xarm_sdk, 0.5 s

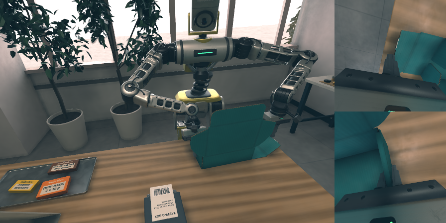R 413 -92 26, 43 7 -90, 14 -99 -1, 11. L 351 290 56, 0 1 -100, 14 -99 -1, 0. Base. Camera 1007 -224 584, -88 1 -48, 4 100 -6
right.set_servo_cartesian([413.5, -92.3, 26.4, -179.4, -25.7, 7.8])
right.set_gripper_position(83)
left.set_servo_cartesian([351.4, 289.8, 56.3, -179.7, 0.0, 7.8])
left.set_gripper_position(0)
base.move(0.0, 0.0, 0.0)

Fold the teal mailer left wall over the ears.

right.set_servo_cartesian([412.1, -91.6, 18.6, -179.6, -27.1, 7.7])
right.set_gripper_position(82)
left.set_servo_cartesian([353.2, 272.2, 56.8, -216.6, 0.1, 7.4])
base.move(-0.1, -0.2, 0.0)
